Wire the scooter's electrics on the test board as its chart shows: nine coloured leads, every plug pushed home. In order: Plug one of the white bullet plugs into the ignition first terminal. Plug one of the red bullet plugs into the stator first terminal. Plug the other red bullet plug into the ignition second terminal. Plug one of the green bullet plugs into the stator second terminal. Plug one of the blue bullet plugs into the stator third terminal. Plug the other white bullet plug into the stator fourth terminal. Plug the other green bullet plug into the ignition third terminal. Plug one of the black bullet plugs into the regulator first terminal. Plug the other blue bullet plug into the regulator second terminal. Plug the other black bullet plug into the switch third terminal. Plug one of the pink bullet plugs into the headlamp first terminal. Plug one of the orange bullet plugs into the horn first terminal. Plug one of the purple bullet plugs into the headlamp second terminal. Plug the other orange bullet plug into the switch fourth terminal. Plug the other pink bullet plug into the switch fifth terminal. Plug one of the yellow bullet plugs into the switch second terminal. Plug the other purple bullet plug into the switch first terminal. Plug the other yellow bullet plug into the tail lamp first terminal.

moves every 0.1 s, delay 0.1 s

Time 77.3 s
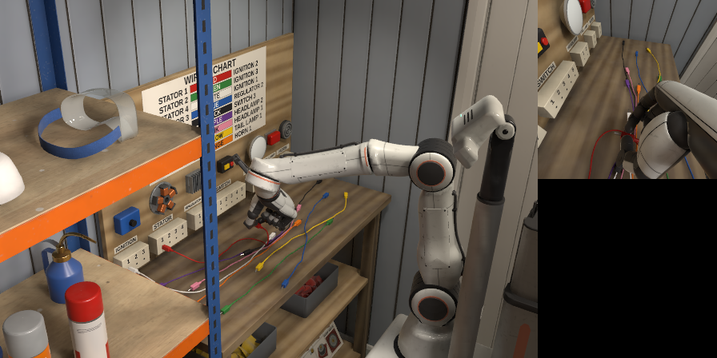C527 R493734638457588518569519570000t524553655i526580657m509564589r485561580l469559572e599651570

R458497459496493504500
R457498459496493504500
R456499460496493504500
R455500461496493504500
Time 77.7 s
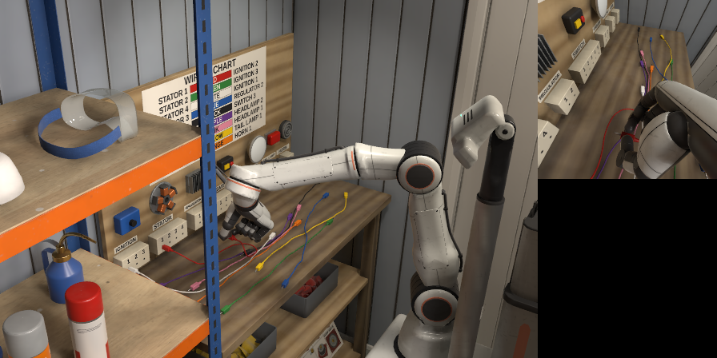C527 R475733619452587510562525575000t524553655i526580657m509564589r485561580l469559572e591652569

R455501462496493504500
R455503464496493504500
R453504465496493505500
R453506468496493505500
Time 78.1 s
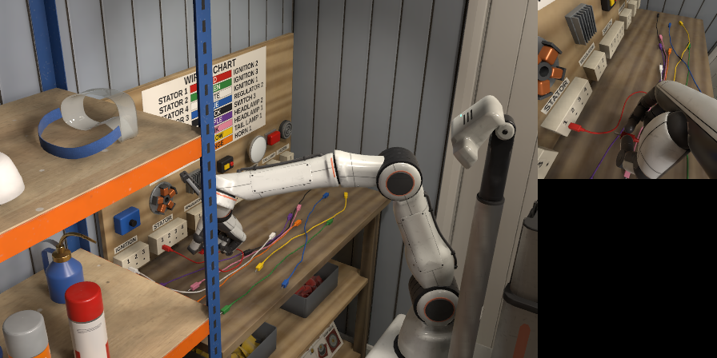C527 R456735603448585502554531578000t524553655i526580657m509564589r485561580l469559572e579656568

R451507472496493505500
R453509480496493504500
R457511490496494504500
R465511499497495504500
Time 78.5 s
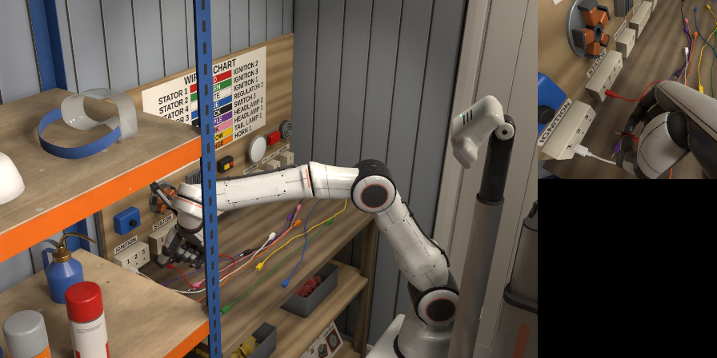C527 R435739591445583493545537581000t524553655i526580657m509564589r485561580l469559572e565663566

R474508505498497503500
R483505506499498502500
R492502504
hold
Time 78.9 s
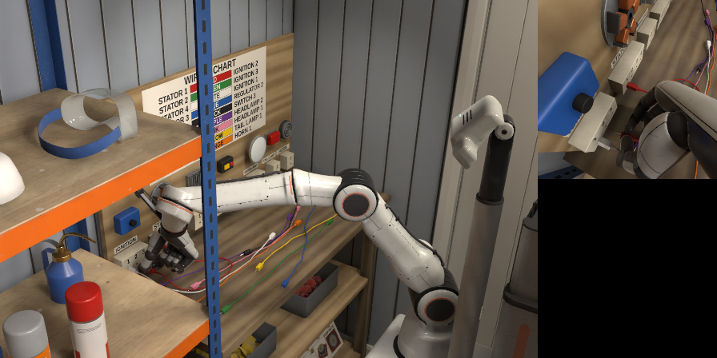C527 R425742592443582489541540582000t524553655i526580657m509564589r485561580l469559572e555669567

Rt505517491i503483490m500500499r500501498l500500499
Rt504513494i502487493m500500498l500501498
Rt504510496i502490495
Ri502491495l501500500
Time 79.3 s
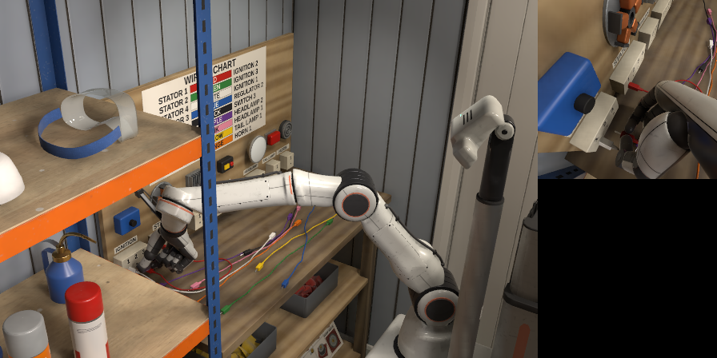C527 R425742592443581489541540582000t525552655i526580657m509564588r485561578l468560571e555669568

R501498501m500500501
hold
hold
hold
hold
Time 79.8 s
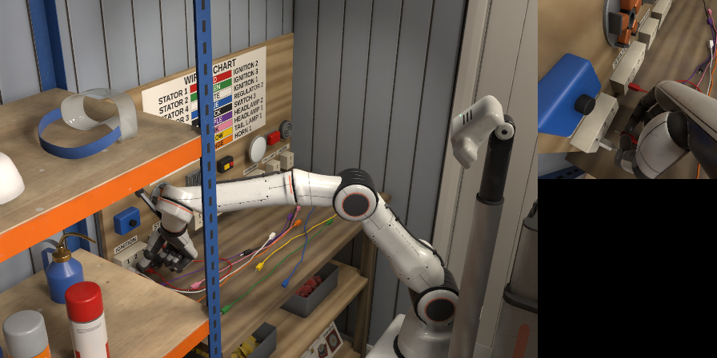C527 R425742592443581489541540582000t526553655i526580657m509564589r485561578l469560571e555669568

hold
R501499501500499501500
R499499503500498501500
R498499505501497501500
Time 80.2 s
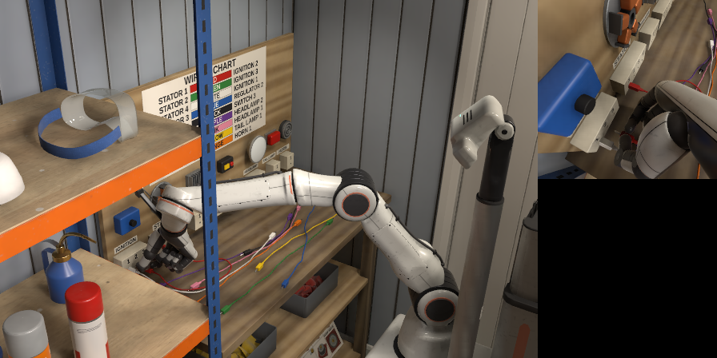C527 R425742592442581488540541582000t527553655i526580657m509564589r485561578l469560571e556669568

R497499505501497501500
R497499504
R497499504500499501500
R498499503
